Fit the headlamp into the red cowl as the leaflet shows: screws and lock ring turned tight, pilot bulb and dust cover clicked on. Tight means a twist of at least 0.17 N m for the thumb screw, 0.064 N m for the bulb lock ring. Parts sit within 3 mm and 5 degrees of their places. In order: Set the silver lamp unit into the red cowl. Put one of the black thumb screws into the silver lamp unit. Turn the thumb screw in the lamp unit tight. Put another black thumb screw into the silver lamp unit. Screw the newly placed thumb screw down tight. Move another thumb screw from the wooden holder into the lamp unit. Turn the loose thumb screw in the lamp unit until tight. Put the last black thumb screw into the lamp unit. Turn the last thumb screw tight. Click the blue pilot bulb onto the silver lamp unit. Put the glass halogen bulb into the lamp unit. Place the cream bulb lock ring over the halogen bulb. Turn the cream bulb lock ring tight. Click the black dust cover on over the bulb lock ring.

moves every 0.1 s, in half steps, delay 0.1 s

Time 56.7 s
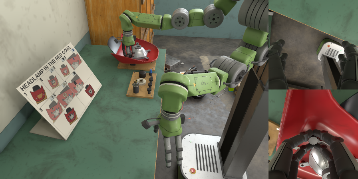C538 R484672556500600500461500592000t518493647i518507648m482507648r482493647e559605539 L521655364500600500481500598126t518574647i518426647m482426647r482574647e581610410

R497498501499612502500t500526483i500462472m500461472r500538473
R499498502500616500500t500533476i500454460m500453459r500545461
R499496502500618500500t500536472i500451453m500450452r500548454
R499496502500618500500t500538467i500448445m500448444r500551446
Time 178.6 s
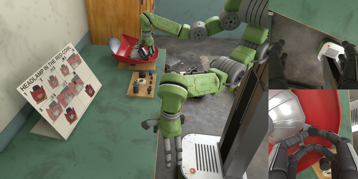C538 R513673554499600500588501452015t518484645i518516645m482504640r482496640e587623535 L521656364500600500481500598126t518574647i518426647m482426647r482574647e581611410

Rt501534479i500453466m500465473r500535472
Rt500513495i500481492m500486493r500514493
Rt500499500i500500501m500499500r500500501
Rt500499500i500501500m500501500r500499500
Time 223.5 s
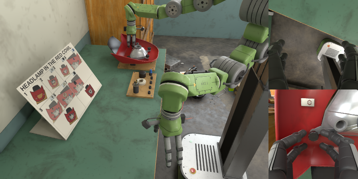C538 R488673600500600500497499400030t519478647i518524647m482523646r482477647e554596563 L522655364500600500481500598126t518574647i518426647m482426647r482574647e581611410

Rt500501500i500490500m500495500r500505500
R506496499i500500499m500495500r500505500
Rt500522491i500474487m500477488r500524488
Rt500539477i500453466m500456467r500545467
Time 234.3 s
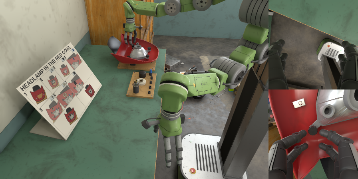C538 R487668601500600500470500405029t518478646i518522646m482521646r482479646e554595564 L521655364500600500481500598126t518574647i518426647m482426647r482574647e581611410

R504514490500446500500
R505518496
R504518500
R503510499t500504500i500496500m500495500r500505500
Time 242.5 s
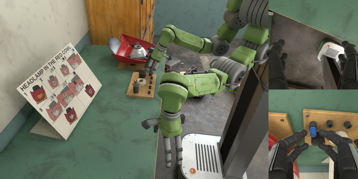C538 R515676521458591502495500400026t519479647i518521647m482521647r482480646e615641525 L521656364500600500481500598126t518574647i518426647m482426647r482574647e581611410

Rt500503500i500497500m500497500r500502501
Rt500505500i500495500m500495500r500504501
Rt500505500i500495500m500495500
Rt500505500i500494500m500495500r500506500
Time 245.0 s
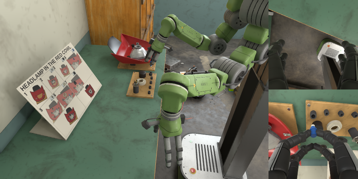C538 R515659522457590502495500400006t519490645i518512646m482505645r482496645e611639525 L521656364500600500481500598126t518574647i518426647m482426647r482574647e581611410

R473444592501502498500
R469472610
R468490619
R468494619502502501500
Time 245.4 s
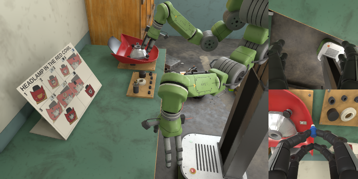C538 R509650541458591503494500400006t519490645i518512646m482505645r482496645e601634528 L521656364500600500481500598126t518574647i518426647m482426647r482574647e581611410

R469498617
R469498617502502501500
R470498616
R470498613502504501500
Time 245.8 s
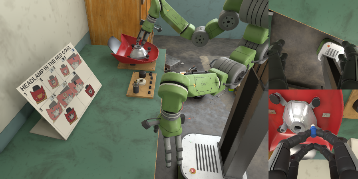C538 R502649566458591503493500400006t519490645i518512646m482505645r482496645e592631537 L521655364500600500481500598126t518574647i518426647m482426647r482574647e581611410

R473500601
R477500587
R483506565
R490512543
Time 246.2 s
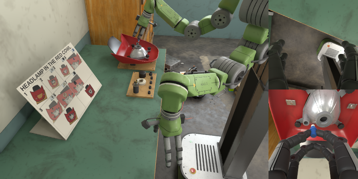C538 R497649586458591504492500400006t519490645i518512646m482505645r482496645e583626547 L521655364500600500481500598126t518574647i518426647m482426647r482574647e581611410

R497510520
R500502504
Rt499536474i500447452
hold
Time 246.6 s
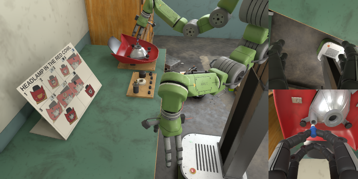C538 R496651590458591504492501400006t519490645i518512646m482505645r482496645e582625550 L522655364500600500481500598126t518574647i518426647m482426647r482574647e581611410

hold
hold
hold
R503498499
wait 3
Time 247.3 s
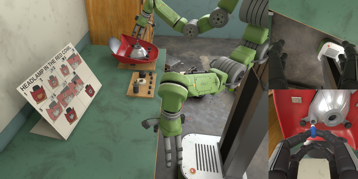C538 R496651590458591504492501400006t518490645i518512646m482505645r482496645e582625550 L521655364500600500481500598126t518574647i518426647m482426647r482574647e581611410

R503508499493502500500
R503518502487502502500
R503524502489500503500
R503524502
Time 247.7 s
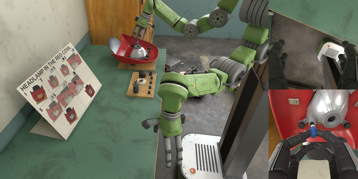C538 R496654590458591500491495401006t518490645i518512646m482505645r482496645e582625551 L521655364500600500481500598126t518574647i518426647m482426647r482574647e581611410

R503524499497500501500
R502520501
R500516500
R501516498
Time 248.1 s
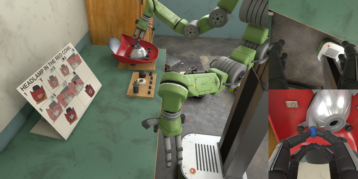C538 R496658590457590498491494401006t518490645i518512646m482505645r482496645e583627551 L522655364500600500481500598126t518574647i518426647m482426647r482574647e581611410

R501520498
R498524499
R498530499
R498534499t501537473i500448453
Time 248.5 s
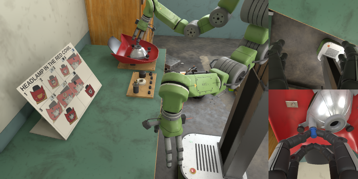C538 R495659590457590499491494401006t518490645i518512646m482505645r482496645e583627551 L522655364499600500481500598126t518574647i518426647m482426647r482574647e581611410

R498538499
R497540498
hold
R499536497
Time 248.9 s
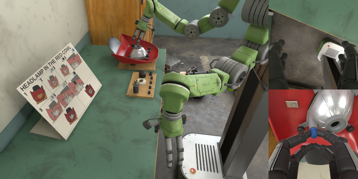C538 R495659590457590499491494401006t518491644i518512645m482505645r482496645e583627551 L522655364499600500481500598126t518574647i518426647m482426647r482574647e581611410

R501520498
R504506498
R504502498
hold
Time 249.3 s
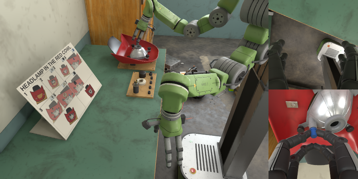C538 R495659590458591498491494401006t518490644i518512646m482505645r482496645e583627551 L521656364500600500481500598126t518574647i518426647m482426647r482574647e581611410

hold
hold
R504498498
R504492498
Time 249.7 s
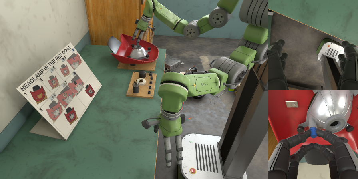C538 R496659590457590498491494401006t518490645i518512646m482505645r482496645e583627551 L522655364500600500481500598126t518574647i518426647m482426647r482574647e581611410

R504490498
hold
hold
R504492498t500530481i500456469m500461469r500539468
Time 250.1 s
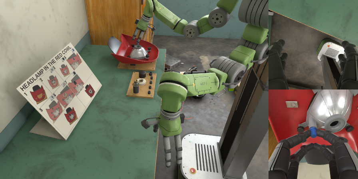C538 R496658590457590498491494401006t518490645i518512646m482505645r482496645e583627551 L521655364500600500481500598126t518574647i518426647m482426647r482574647e581611410

Rt500511495i500483493m500484492r500516492
Rt500499500i500500501m500500501r500500501
Rt500499500i500501500m500501500r500499500
Rt500499499i500501499m500501499r500499499
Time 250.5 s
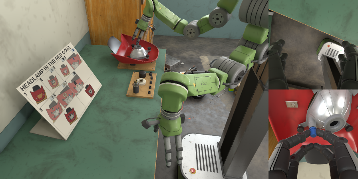C538 R496658590457590498491494401010t518487646i518513647m482507646r482495646e584627551 L522655364500600500481500598126t518574647i518426647m482426647r482574647e581611410

Rt500499499i500502499m500501499r500499499
Rt500495499i500505499m500506499r500494499
Rt500492501i500507500m500510501r500488501
Ri500505500m500510501r500488501
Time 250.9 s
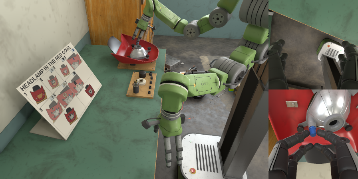C538 R496657590457590498491494401017t518484645i518516646m482510645r482491645e583627551 L522655364500600500481500598126t518574647i518426647m482426647r482574647e581611410

Rt500497501i500502500m500508501
R502496497t500498500i500502500m500506500r500493500
R502478482t500496500i500505500m500507500r500493500
R501462461
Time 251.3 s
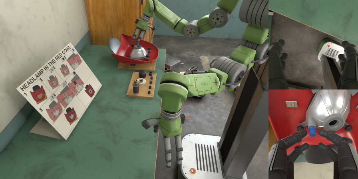C538 R496657589457590498491494401026t518478646i518521646m482520646r482480646e583627551 L521655364500600500481500598126t518574647i518426647m482426647r482574647e581611410

R499466422500502500500
R498480390
R498492371503504499500
R497496369
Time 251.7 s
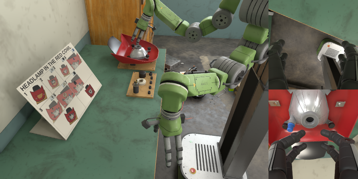C538 R495651572457590499490494401034t518475646i518525646m482525646r482475646e584628544 L522655364500600500481500598126t518574647i518426647m482426647r482574647e581611410

R499500370501504498500
R498498371500504500500
R498500371
R498500371502502501500
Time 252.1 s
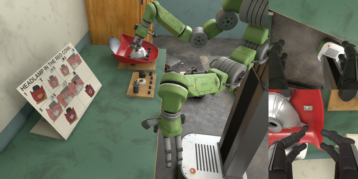C538 R494651544458591502486496401034t518475646i518525646m482525646r482475646e587631533 L521655364500600500481500598126t518574647i518426647m482426647r482574647e581611410

R498500371503504499500
R499498370
R498498371500502500500
R498498371500502500500
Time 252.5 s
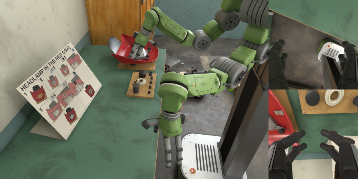C538 R493651517458591505484498401034t518475646i518525646m482525646r482475646e587631523 L521656364500600500481500598126t518574647i518426647m482426647r482574647e581611410

R498498371500504500500
R500502375500504500500
R500512390500502500500
R499522410500502500500
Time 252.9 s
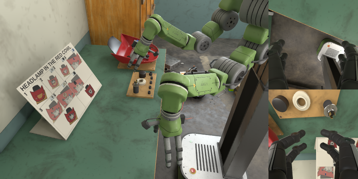C538 R492652491458591508481499402034t518475646i518525646m482525646r482475646e583629512 L521656364500600500481500598126t518574647i518426647m482426647r482574647e581611410

R501534442
R502536471
R503524492
R502508501
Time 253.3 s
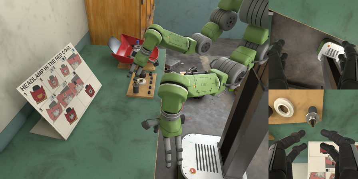C538 R491658480459591508480500402034t518475646i518525646m482525646r482475646e582628507 L521656364500600500481500598126t518574647i518426647m482426647r482574647e581611410

R503502502500500500500
hold
R502498501
hold
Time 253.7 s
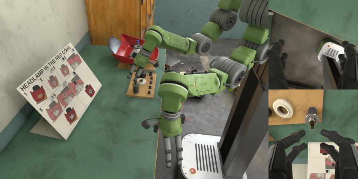C538 R491659480459591508480500402034t518475646i518525646m482525646r482475646e582629507 L521655364500600500481500598126t518574647i518426647m482426647r482574647e581611410

hold
R502498504
R501498506
hold
R503498502
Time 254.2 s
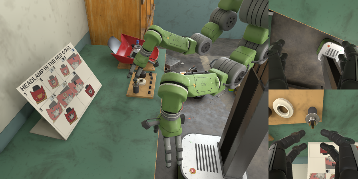C538 R491659480459591508480500402034t518475646i518525646m482525646r482475646e582629507 L521656364500600500481500598126t518574647i518426647m482426647r482574647e581611410

hold
hold
R503518502
R506538501
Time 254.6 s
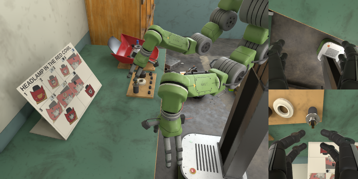C538 R491659480459591508480500402034t518475646i518525646m482525646r482475646e582629507 L521656364500600500481500598126t518574647i518426647m482426647r482574647e581611410

R506544501
R504534500
R502518501
hold
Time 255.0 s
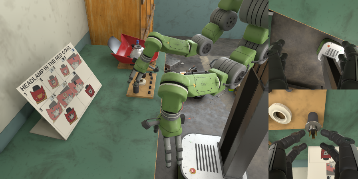C538 R492667480459591509480500402034t518475646i518525646m482525646r482475646e584631508 L521656364500600500481500598126t518574647i518426647m482426647r482574647e581611410

hold
Rt500502500i500498500m500498500r500502500
Rt500508500i500492500m500492500r500508500
Rt500511500i500488500m500489500r500511500
Rt500501500i500497500m500497500r500502500
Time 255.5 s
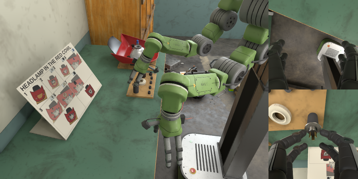C538 R492668480459591508480500402026t518479646i518521647m482521646r482479646e585631508 L521656364500600500481500598126t518574647i518426647m482426647r482574647e581611410

Rt500508497i500487495m500487495r500513495
Rt500516493i500476489m500478490r500522490
Rt500523490i500469484m500470485r500531485
Rm500479489r500522489
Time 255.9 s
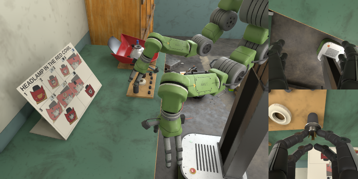C538 R492668480459591508480500402016t518483646i518515645m482506642r482494642e585631508 L521656364500600500481500598126t518574647i518426647m482426647r482574647e581611410

Rt500522490i500471485m500481490
hold
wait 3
R503500499
hold
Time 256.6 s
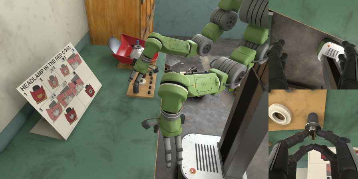C538 R492668480459591508480500402015t518484646i518515645m482505642r482495642e585631508 L521656364500600500481500598126t518574647i518426647m482426647r482574647e581611410

hold
hold
R503474502
R503444502
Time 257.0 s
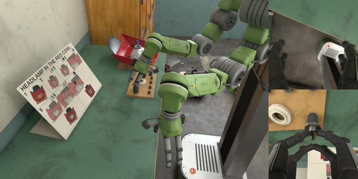C538 R492668480459591509480500402015t518484646i518515645m482505642r482495642e585631508 L521656364500600500481500598126t518574647i518426647m482426647r482574647e581611410

R502410504
R503392514
R504400550
R505426590
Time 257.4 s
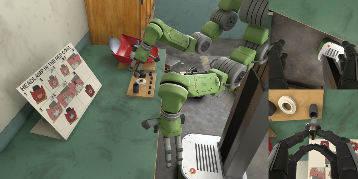C538 R492649482458590508480500402015t518484646i518515645m482505642r482495642e581627507 L521656364500600500481500598126t518574647i518426647m482426647r482574647e581611410

R507460622
R507480636502502501500
R508494639
R507498636
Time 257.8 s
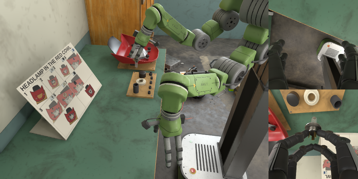C538 R493641506458590508480500402015t518484646i518515645m482505642r482495642e582626515 L521655364500600500481500598126t518574647i518426647m482426647r482574647e581611410

R508500635501502498500
R508500635
R508500635
R508500635
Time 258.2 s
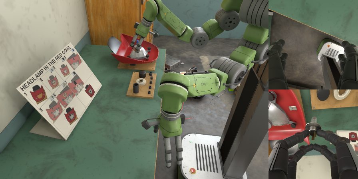C538 R494642534459591508479500402015t518484646i518515645m482505642r482495642e584628525 L521656364500600500481500598126t518574647i518426647m482426647r482574647e581611410

R508498635502502501500
R507498632
R508498620
R505500605
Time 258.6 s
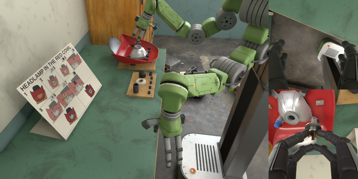C538 R496642561458590509479500402015t518484646i518515645m482505642r482495642e584627536 L521655364500600500481500598126t518574647i518426647m482426647r482574647e581611410

R505504579500502500500
R504508554
R504506528
hold
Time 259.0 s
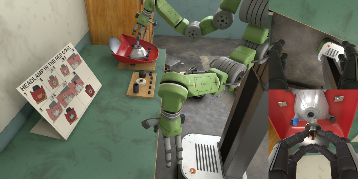C538 R496643576459591509478499402015t518484646i518515645m482505642r482495642e583626543 L521655364500600500481500598126t518574647i518426647m482426647r482574647e581611410

hold
hold
hold
hold
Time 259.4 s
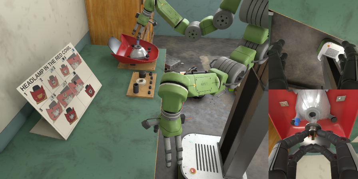C538 R497643576458590509478500402015t518484646i518515645m482505642r482495642e583626543 L522655364500600500481500598126t518574647i518426647m482426647r482574647e581611410

R503500499i500471487
hold
hold
hold
R500512500501500498500i500471485
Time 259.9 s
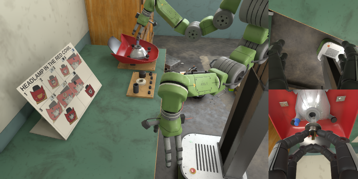C538 R497643576458590509478500402015t518484646i518515646m482505642r482495642e583626543 L521655364500600500481500598126t518574647i518426647m482426647r482574647e581611410

R497528501500500496500
R497538501
R499540502500500496500
R502542501499500494500
